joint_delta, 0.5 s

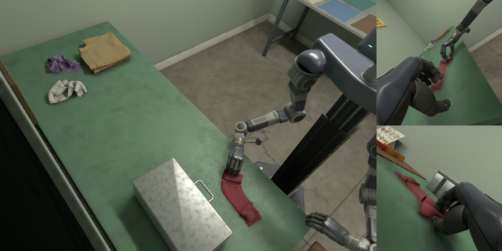R joints 17 -14 1 85 91 -60 -107, 422 -111 821, 51 47 -72, 53 49 69, 11, tips 15 35 124, 21 60 125, 4 62 125, -13 59 121, -27 61 109. L joints 97 26 -64 89 90 -111 -89, 330 275 923, 10 -46 -88, -18 86 -47, 45, tips 15 -17 124, 21 -77 125, 4 -77 125, -13 -77 121, -28 -79 109. Torso joints 637. Base. Camera 1059 201 2041, -39 -45 -80, -83 55 10

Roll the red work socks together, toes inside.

R500500500499501501499489t501514496i499491498m500495499r500495500l500495500 L500500500500500500500499t500500500i500500500m500500500r500500500l500500500 B500500500
